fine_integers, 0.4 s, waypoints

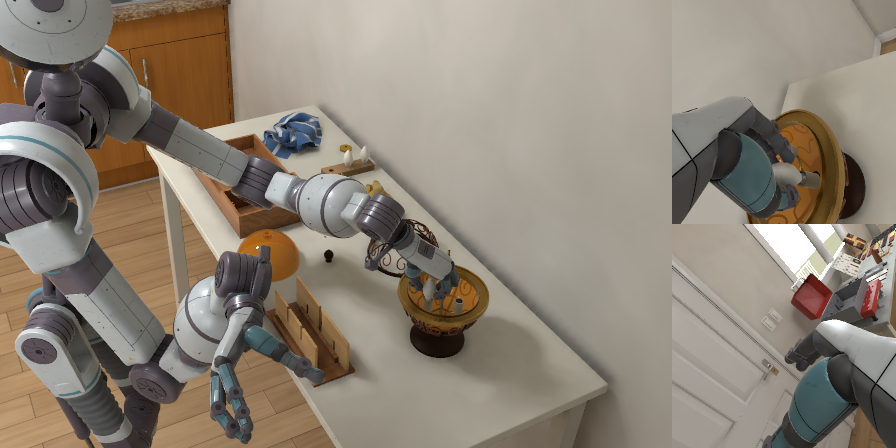R 490 -589 478, 69 -68 -25, -70 -72 0, 119, tips 21 -14 152, 30 130 154, 6 130 155. L 795 9 186, 9 33 -94, -97 26 0, 26, tips 20 -34 153, 34 -81 154, 9 -81 154. Base. Camera 558 -1369 1379, 1 80 -59, 100 1 2
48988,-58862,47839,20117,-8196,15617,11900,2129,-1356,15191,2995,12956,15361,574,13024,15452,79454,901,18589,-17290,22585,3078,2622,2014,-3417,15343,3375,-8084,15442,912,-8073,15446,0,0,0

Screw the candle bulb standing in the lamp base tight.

48983,-58766,47870,20114,-8177,15625,11900,2124,-1353,15192,2996,12954,15362,572,13023,15453,79301,1080,18305,-11402,25530,2074,867,2282,-5217,14816,3268,-7438,15211,905,-7453,15116,-8,4,0
